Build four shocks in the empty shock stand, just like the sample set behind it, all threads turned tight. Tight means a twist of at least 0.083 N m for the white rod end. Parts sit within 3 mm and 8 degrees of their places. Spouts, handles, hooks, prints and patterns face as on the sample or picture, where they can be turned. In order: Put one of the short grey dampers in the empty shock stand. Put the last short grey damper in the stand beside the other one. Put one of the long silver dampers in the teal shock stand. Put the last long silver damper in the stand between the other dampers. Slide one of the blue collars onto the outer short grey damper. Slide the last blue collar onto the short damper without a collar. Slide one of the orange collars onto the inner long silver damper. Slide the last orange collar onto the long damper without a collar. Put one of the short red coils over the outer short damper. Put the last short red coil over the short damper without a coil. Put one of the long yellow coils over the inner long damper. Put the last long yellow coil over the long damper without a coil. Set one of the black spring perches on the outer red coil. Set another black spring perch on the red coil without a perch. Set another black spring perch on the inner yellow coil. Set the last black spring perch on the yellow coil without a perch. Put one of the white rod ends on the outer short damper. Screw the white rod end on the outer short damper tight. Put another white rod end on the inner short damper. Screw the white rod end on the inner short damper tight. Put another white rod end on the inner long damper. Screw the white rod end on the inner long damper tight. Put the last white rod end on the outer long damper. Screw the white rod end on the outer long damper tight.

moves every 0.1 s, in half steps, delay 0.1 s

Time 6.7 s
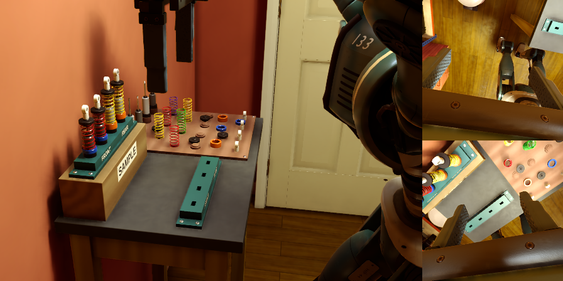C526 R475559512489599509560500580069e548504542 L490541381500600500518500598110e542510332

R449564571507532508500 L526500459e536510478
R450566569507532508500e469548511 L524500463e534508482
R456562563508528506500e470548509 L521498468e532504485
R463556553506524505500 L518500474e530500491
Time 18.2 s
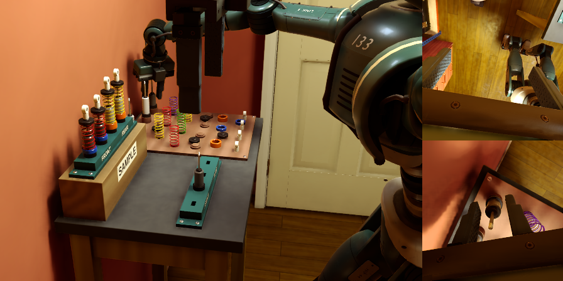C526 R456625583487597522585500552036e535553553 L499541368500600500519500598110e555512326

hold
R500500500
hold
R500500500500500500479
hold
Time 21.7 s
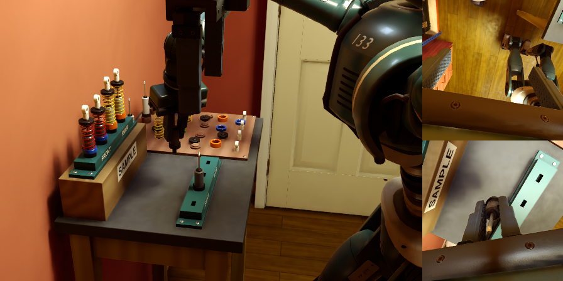C526 R482607476487597522585500552019e525527528 L499541368500600500519500598110e555512326

R531526397
R536528410501500503500e483510425
R539530426e489510435
R531530449e492512455
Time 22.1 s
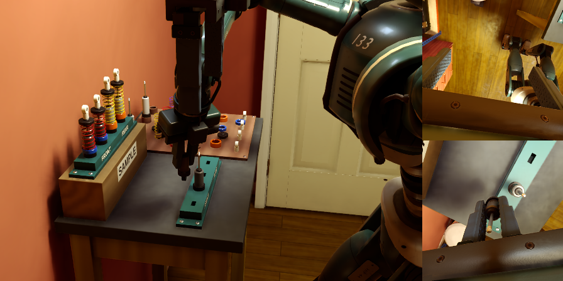C526 R489613456486596523585500552019e519530511 L499541368500600500519500598110e555512326

R523526469e494512472
R509516487
hold
hold
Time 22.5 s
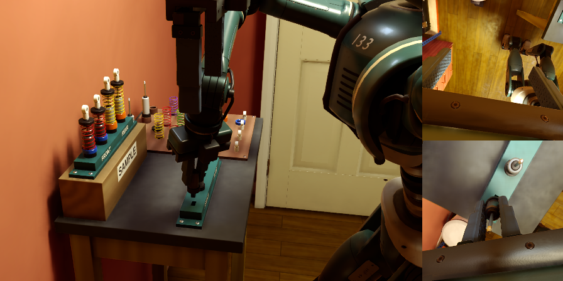C526 R493617450486596522585500552019e518532504 L499541368500600500519500598110e555512326

hold
R502512501
R501524503
R501530503
R500526500
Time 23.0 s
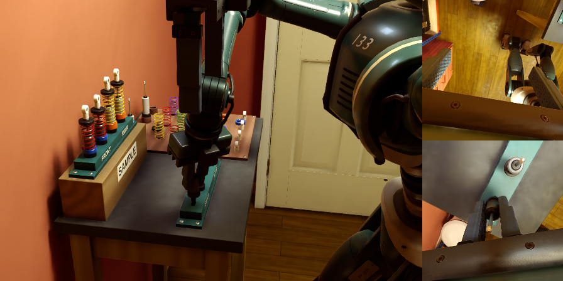C526 R494620451486596522585500552019e518533504 L499541368500600500519500598110e555512326

R501524498
R500520500
R500512500
hold
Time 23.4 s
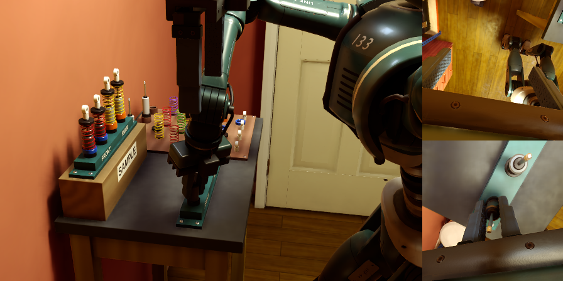C526 R494625451486596522585500552019e517536503 L499541368500600500519500598110e555512326

hold
R500502500500500500517
hold
hold
hold
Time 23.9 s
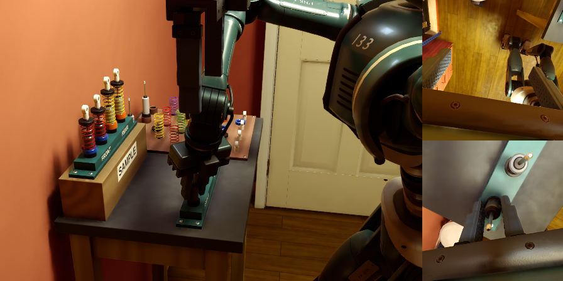C526 R494625451486596522585500552028e517537503 L499541368500600500519500598110e555512326

hold
hold
R500488500500498500500
R500466500500496500500
R495440506498492499500
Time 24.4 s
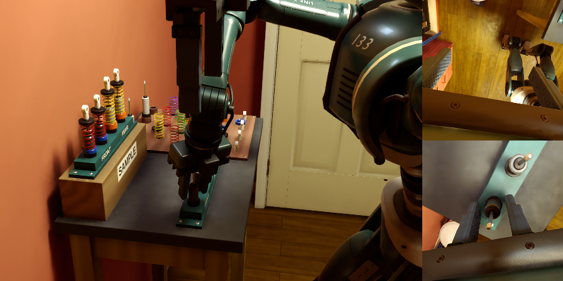C526 R494624450486596522585500553036e517536503 L499541368500600500519500598110e555512326

R490420515498488499500
R480412535501482498500
R467418555501480498500
R457436574500480500500
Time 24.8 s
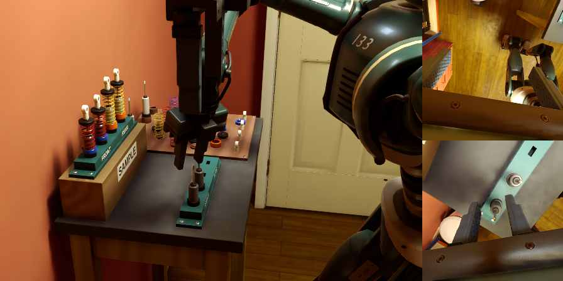C526 R490607456484597521579500561036e520528510 L499541368500600500519500598110e555512326

R449458588500480500500
R446476598501480498500
R447490601501480498500e525502569
R452498601500480500500
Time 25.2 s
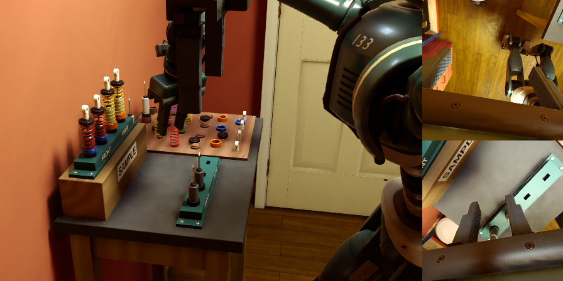C526 R479599474482597518569500572036e525525526 L499541368500600500519500598110e555512326

R455502603500478500500
R462506607500478500500
R465508610500480500500
R469508610500480500500
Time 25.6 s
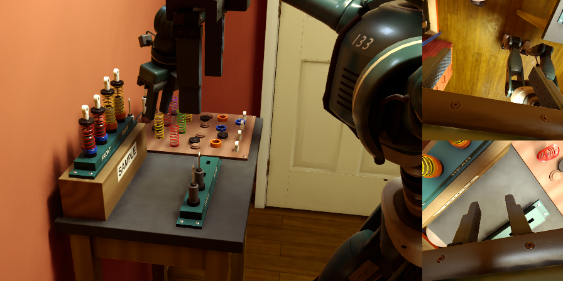C526 R470600496479597514558500582036e530527540 L499541368500600500519500598110e555512326

R470510609501480498500
R465518606501478498500
R452526597500478500500e510528523
R439536581500480500500e494532503
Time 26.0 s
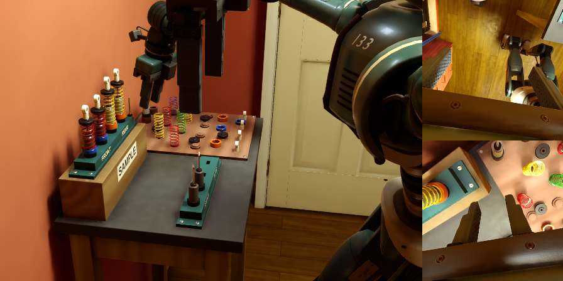C526 R463603518478597511545500589036e537533551 L499541368500600500519500598110e555512326

R432540561502482501500
R439540538502484501500
R458534521500488500500
R476524508500492500500
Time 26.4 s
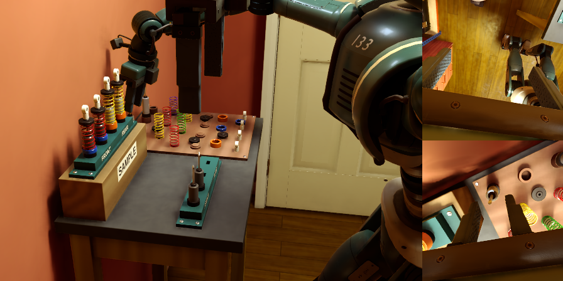C526 R450611530476597509534500594036e533540550 L499541368500600500519500598110e555512326

R490510502
hold
hold
hold
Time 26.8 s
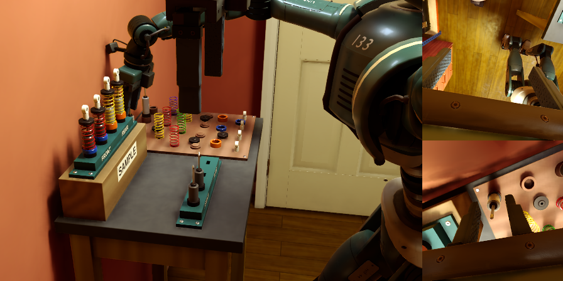C526 R448613531476597508531500595036e531543548 L499541368500600500519500598110e555512326

R500512500501500503500
R501526498
R501536498
R498536499
R500532500
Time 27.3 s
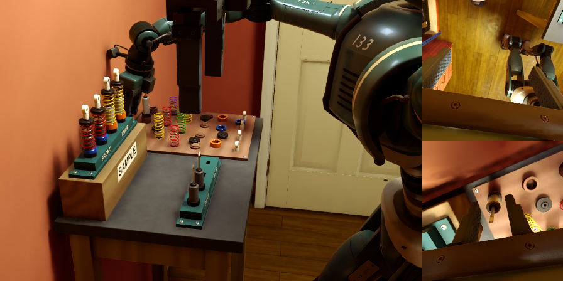C526 R448617530475597508531500595036e531545548 L499541368500600500519500598110e555512326

R500522500
R500512500
hold
hold
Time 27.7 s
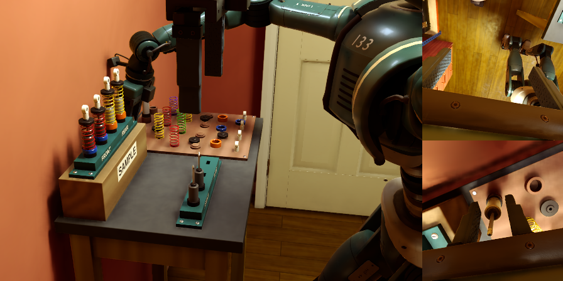C526 R448622530475597508531500595036e531548548 L499541368500600500519500598110e555512326

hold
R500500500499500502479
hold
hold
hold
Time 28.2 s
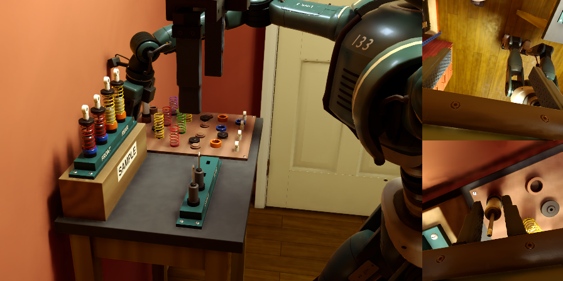C526 R448622530474596508531500595023e531548548 L499541368500600500519500598110e555512326

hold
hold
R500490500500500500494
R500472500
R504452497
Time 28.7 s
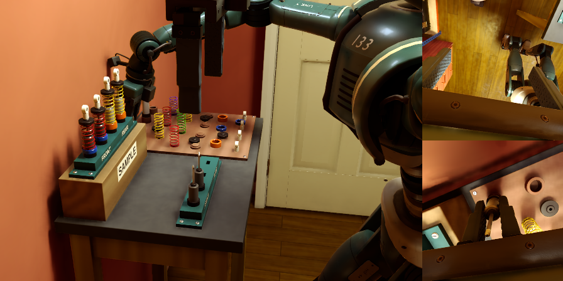C526 R448621530474596508531500595019e531547548 L499541368500600500519500598110e555512326

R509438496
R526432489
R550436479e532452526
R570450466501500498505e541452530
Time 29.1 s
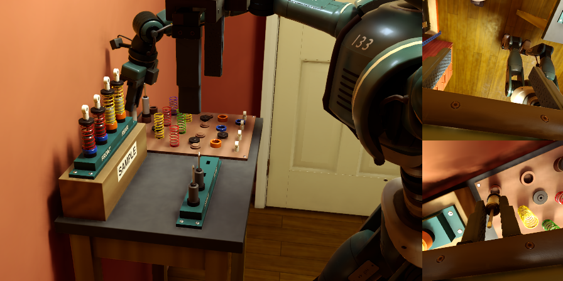C526 R452608529474596508531500595019e534541551 L499541368500600500519500598110e555512326

R581468457499500497504
R586490448
R586504443
R584514438500500500500
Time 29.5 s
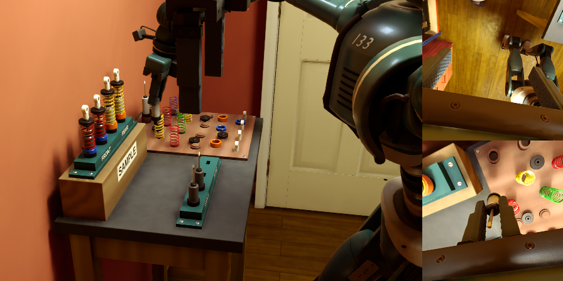C526 R469603519475596508531500595019e542533557 L499541368500600500519500598110e555512326

R581520436
R579526435e502490496
R578530437
R573530439
